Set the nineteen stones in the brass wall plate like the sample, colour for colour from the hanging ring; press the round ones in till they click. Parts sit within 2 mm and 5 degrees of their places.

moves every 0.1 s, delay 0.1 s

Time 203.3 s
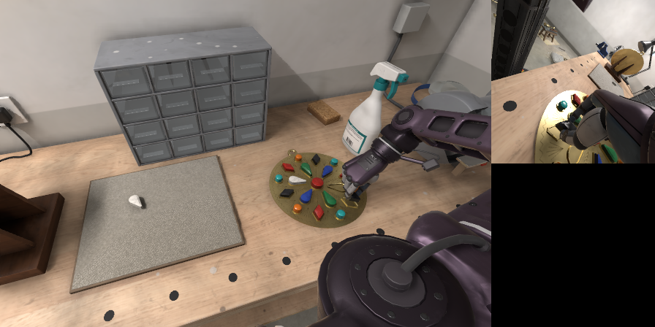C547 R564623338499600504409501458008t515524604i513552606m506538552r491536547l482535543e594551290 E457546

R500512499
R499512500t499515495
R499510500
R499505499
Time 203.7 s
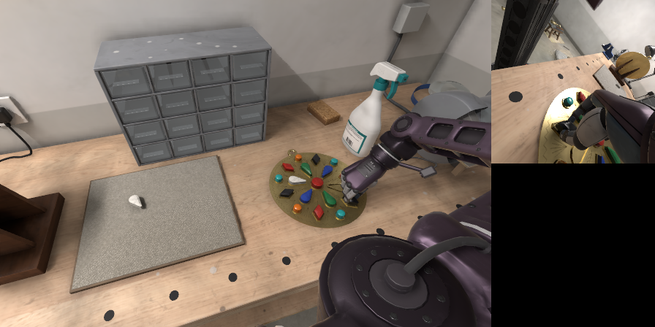C547 R564627338498600509411502454008t514524604i513552606m506538552r491536547l482535543e594552290 E457546

R500502498
R498501500
R497501502
hold
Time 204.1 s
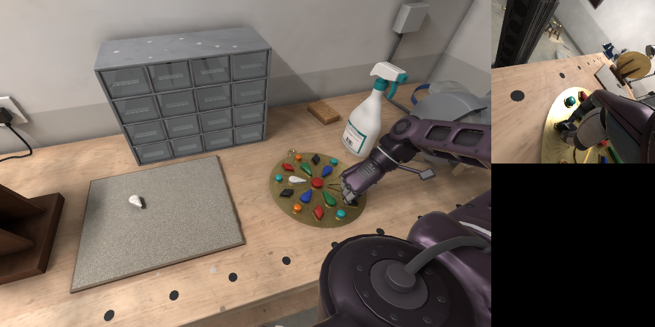C547 R564629338498600509411502454008t513524604i513551606m506538552r491536547l482535543e594552290 E457546

R498501500
R499501500
hold
hold
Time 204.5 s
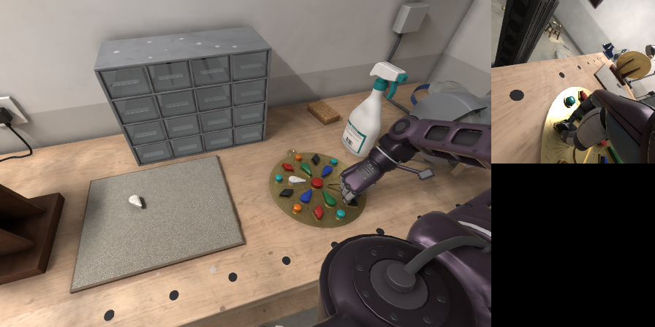C547 R564629338498600509411502454008t513524604i513551605m506538552r491536547l482535543e594552291 E457546

R499499500t500508498i501492498
R499498500t500499500i500499500
Rt500498500i500502500
R498498500t500496500i500504500
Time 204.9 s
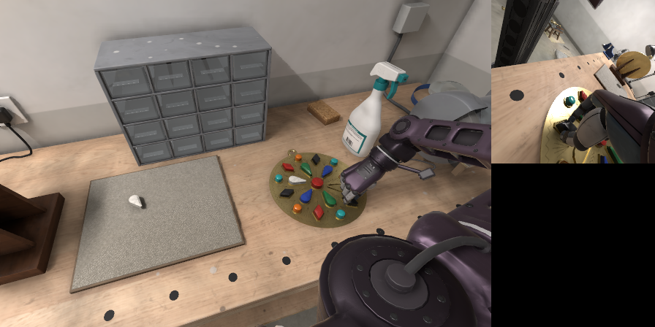C547 R564628338498600509411502454010t513523604i513552606m506538552r491536547l482535543e594552290 E457546

R498491500t500490500i500512499m500500502r500500501l500500501
R496484500501499500500t500490500i500512499m500499506r500498505l501497503
R481478500501495501500t500495500i500508500m500498506r500499504l500499504
R462477502501491502500t499499500m499499506r500498504l500498505
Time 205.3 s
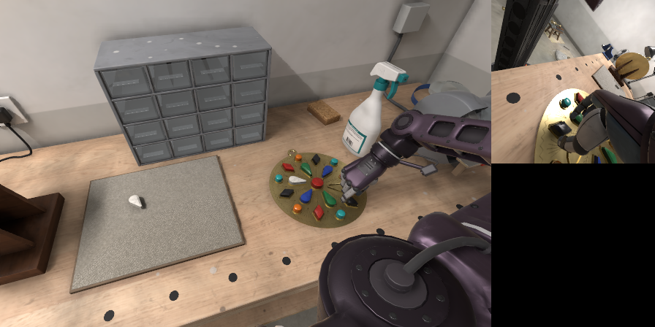C547 R563624338498600509411503454024t513514604i513563605m506537556r491535549l482534544e594551289 E457546

R443481504501490503500m499500505r500499504
R432487505502490503500r500499504l501499503
R426492504502491503500t500501500r500501503
R425493504502492503500m500500501r500500502
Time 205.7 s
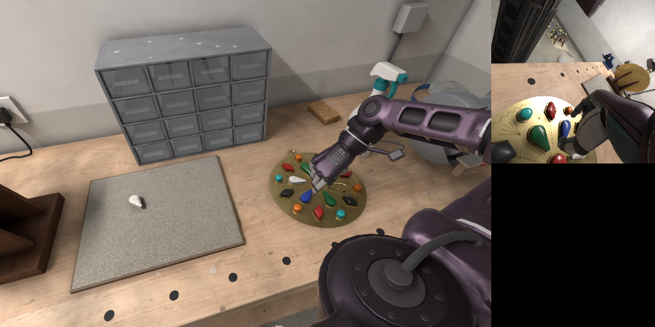C547 R541618339493599511418501442024t513514604i513565606m505537562r492533554l482533549e592551295 E457546

R425494503502493503500r500500501l500500501
R426495502502494504500
R426497501502494504500
R427498501503494504500
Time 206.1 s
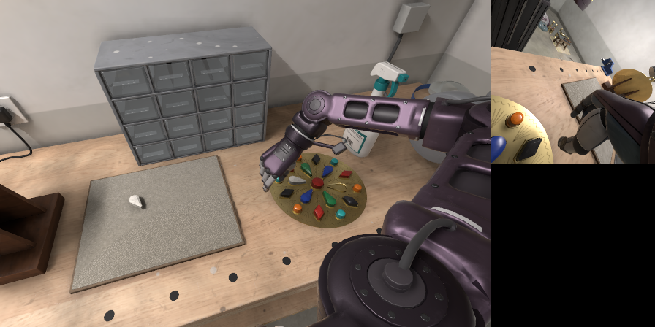C547 R511615341488599512424499435023t513514604i513565606m505536562r492534555l482532550e582555309 E457546

R426499500503494503500
R427500499503495503500
R427501498503496503500e449508531
R428502498504496503500
